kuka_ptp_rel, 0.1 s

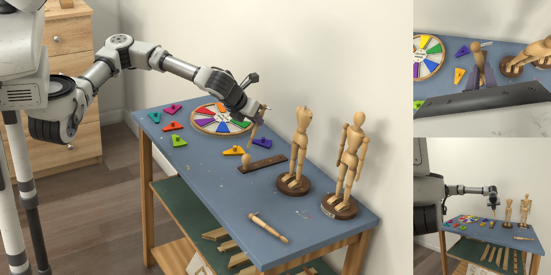R joints -62 100 88 113 123 78 -93, 833 101 189, 63 28 -73, 54 -83 15, 12. Torso joints 634. Base. Camera 360 -1217 993, 20 82 -53, 98 -21 4

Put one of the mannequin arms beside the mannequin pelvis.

PTP_REL {A1 1.57, A2 0.83, A3 0.58, A4 -0.96, A5 1.58, A6 -0.88, A7 2.10}
GRIP(0.0)
